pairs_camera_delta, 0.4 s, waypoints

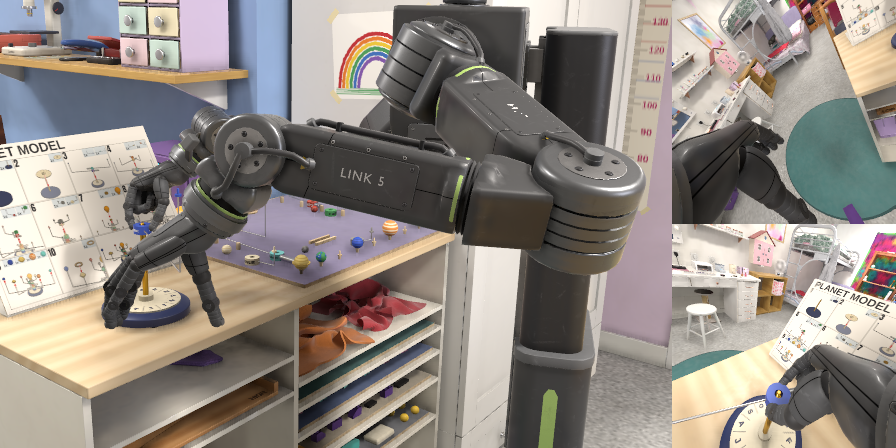R -326 0 1326, -13 98 -18, -97 -9 23, 14, tips 14 20 104, 13 57 105, 5 38 53, -8 36 47, -18 35 43. L -171 92 799, -2 96 27, 100 4 -7, 81, tips 13 10 103, 18 -89 104, 3 -90 105, -11 -90 102, -24 -88 86. Base. Camera 525, 2 -96 -27

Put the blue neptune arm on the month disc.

R: position x=+0 y=+68 z=+19 rotation rx=+0.0 ry=+0.1 rz=+0.0 grip=-14 thumb thumb_x=+1 thumb_y=+16 thumb_z=-4 index index_x=+2 index_y=-15 index_z=-5 ring ring_x=+0 ring_y=-1 ring_z=+0 little little_x=+0 little_y=+0 little_z=+0 | L: position x=+0 y=+0 z=+0 rotation rx=-0.1 ry=+0.0 rz=+0.0
